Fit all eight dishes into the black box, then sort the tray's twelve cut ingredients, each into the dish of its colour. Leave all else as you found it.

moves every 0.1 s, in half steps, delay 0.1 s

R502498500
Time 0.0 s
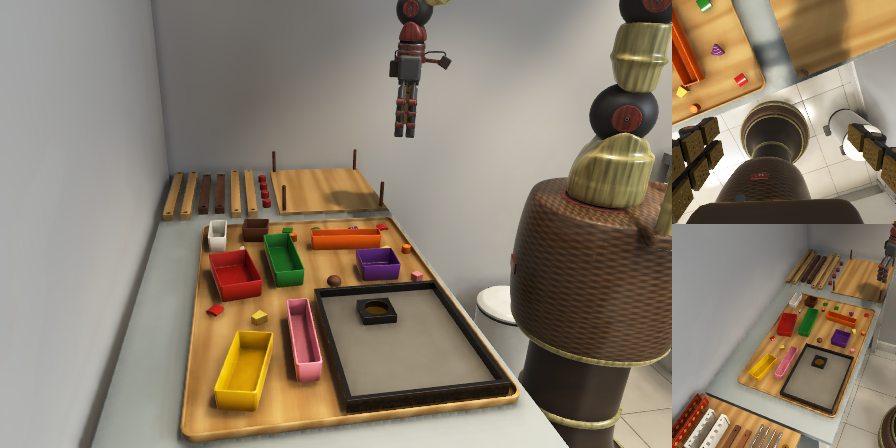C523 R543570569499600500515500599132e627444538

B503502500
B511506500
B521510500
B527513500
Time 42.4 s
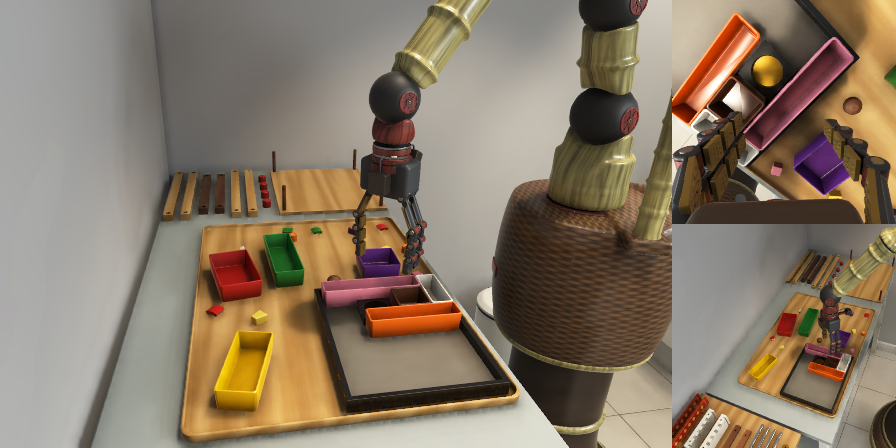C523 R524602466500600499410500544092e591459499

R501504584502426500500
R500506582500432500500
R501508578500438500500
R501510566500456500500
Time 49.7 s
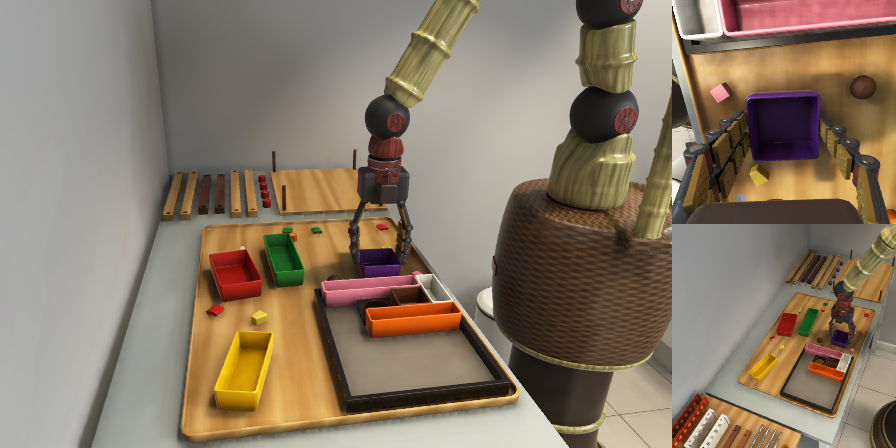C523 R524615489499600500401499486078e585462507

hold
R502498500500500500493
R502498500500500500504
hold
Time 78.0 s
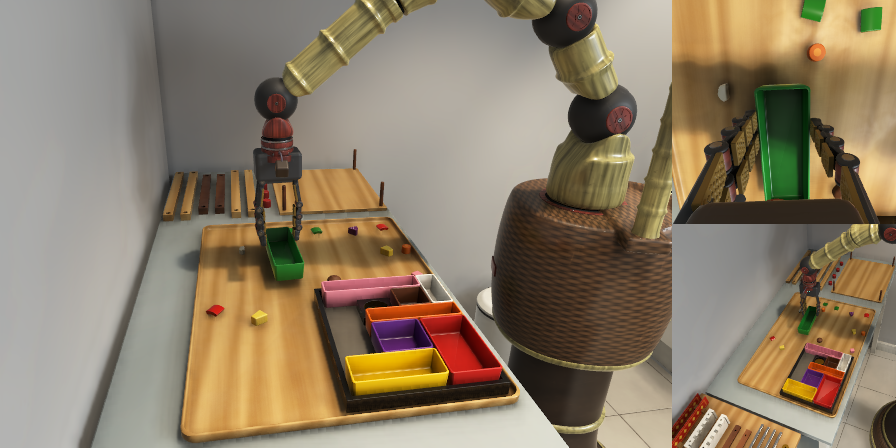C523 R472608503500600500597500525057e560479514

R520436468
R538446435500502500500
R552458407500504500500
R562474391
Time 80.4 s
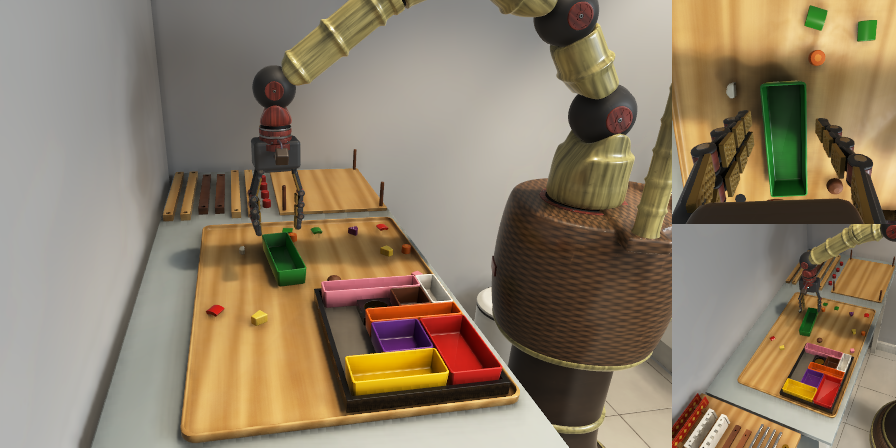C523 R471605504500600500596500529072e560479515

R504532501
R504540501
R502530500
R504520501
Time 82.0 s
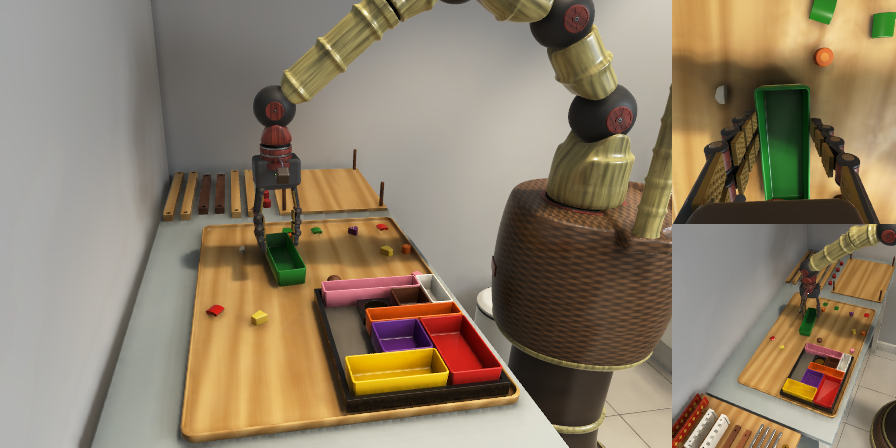C523 R471614504500600500596500530057e557484514

R503496503500500502493
R503496503500500502504
hold
hold
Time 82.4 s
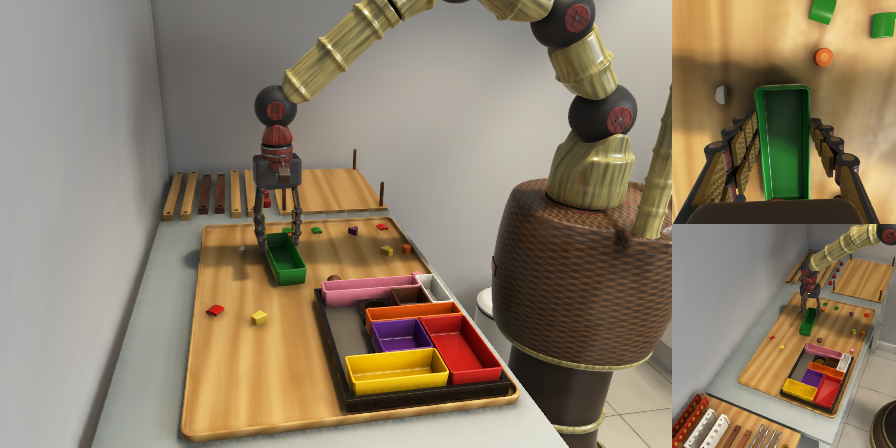C523 R471614505499600500596501530057e557483514

hold
R502496500
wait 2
R502482500
R502468500
R502454502500500500500
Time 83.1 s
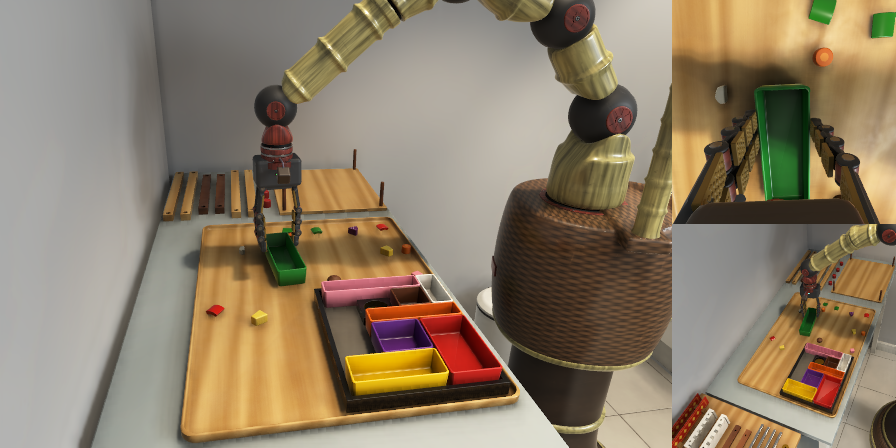C523 R471613504499600500596501530057e558482514

R506450499
R511442486
R520436466
R538444433500504500500
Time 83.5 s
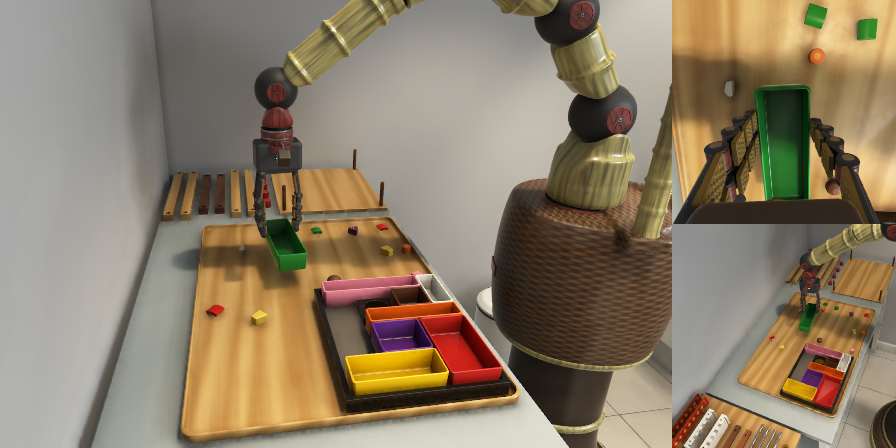C523 R472604503499600500596501530057e561478514

R554456406500506500500
R564474390500506498500
R565484386498506498500
R565494386498506500500
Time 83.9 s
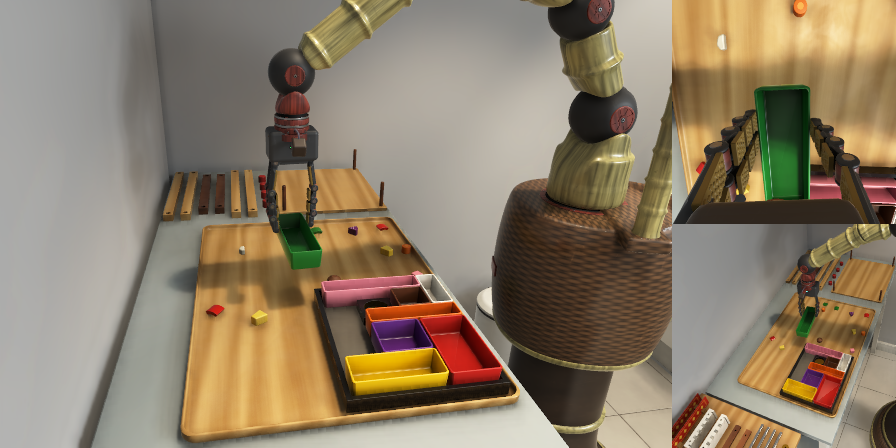C523 R482596485499600501596501526057e569471506

R565500388498506500500
R565504388498506500500
R565510388498506500500
R561514395498506500500
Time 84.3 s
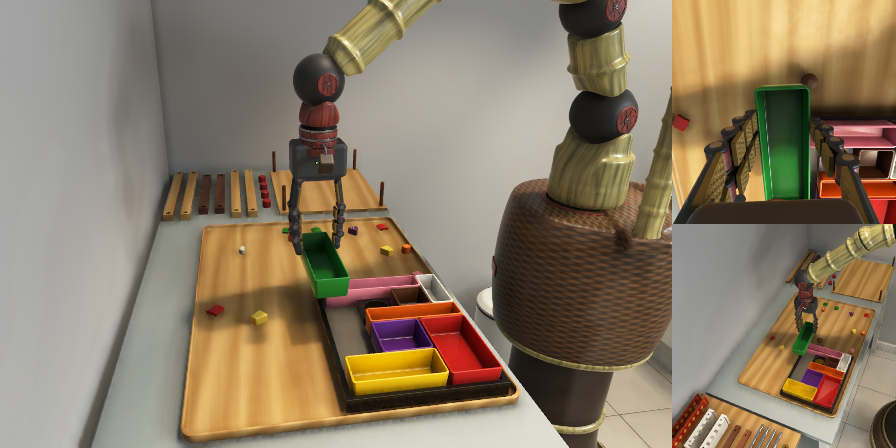C523 R496596458499600501598501522057e577469493

R554516408498506500500
R540514433
R524510458
R512504482
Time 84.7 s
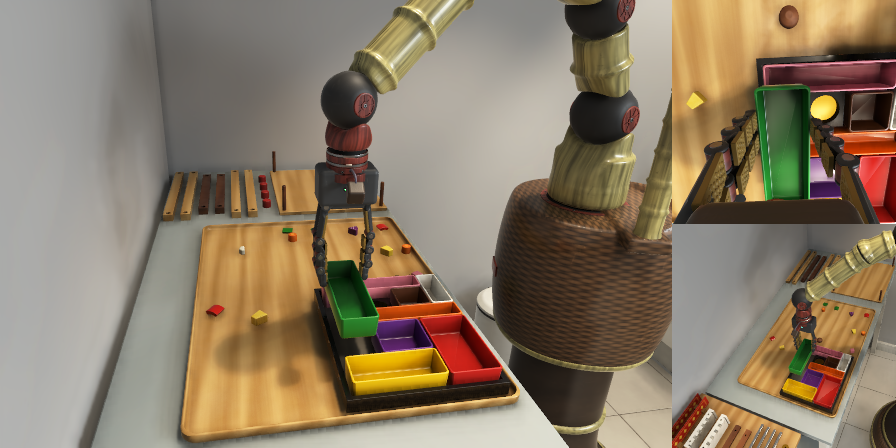C523 R505600442499600501598501518057e580470486

R505500497
hold
hold
R502504500
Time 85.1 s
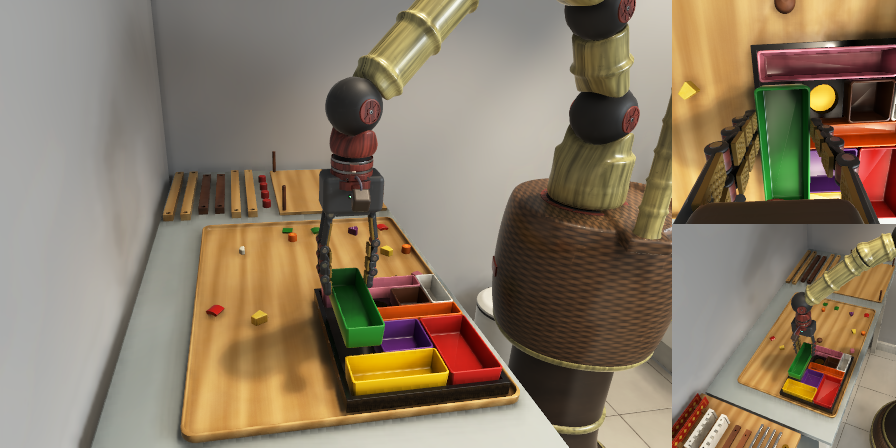C523 R507601439499600500598501518057e580471485

R500514500
R502528500
R502536502
R502536502
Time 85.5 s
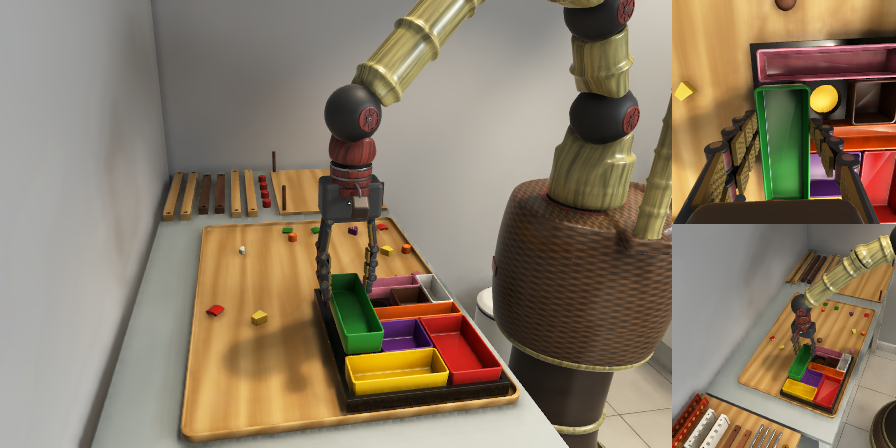C523 R506605439500600500598500518057e578473484

R502530502
R503520503
R503510503498500500510
R504500501498500500509
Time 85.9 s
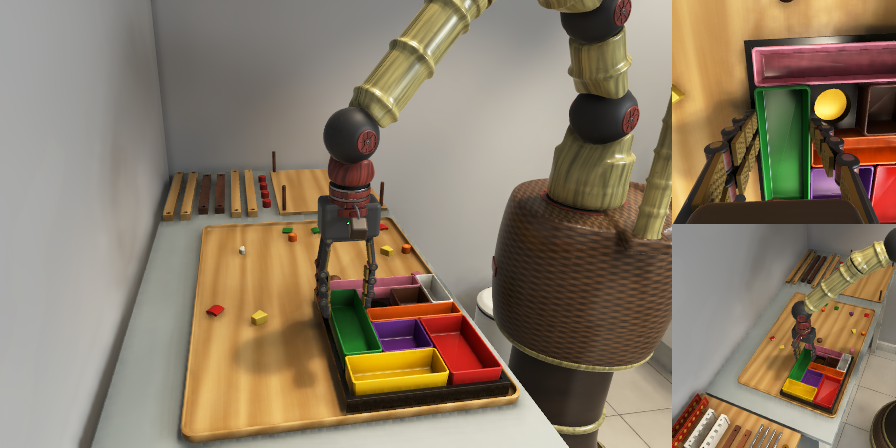C523 R506612439500600500598500518057e576476482

hold
hold
R502498502
hold
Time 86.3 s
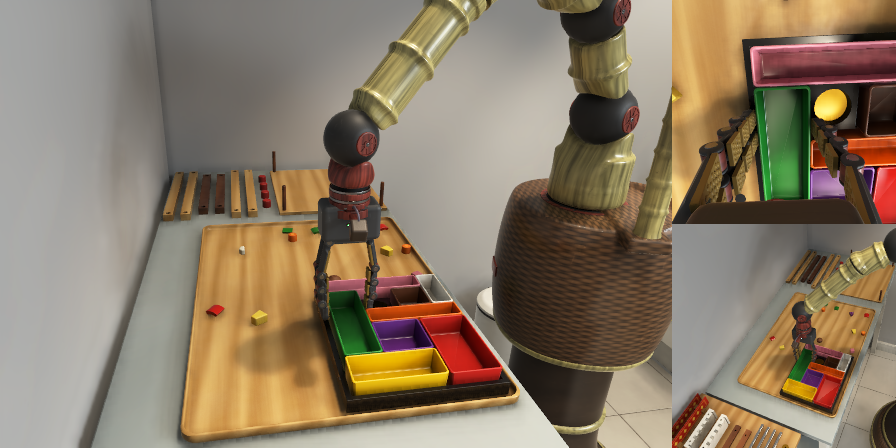C523 R506613439500600500598500518067e575476482

hold
hold
R502476502
R499460506500500500460
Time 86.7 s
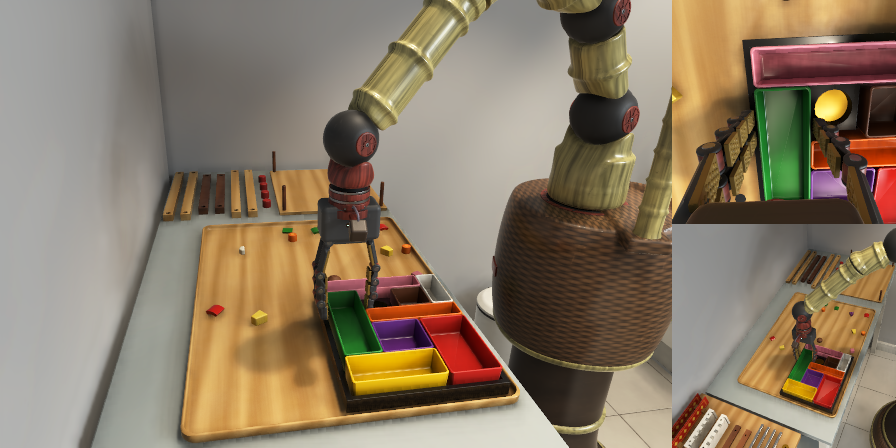C523 R506613439500600500598500518066e575476483

R482452525500502500500
R464462551500504500500
R441472577500506500500
R428482590500506500500
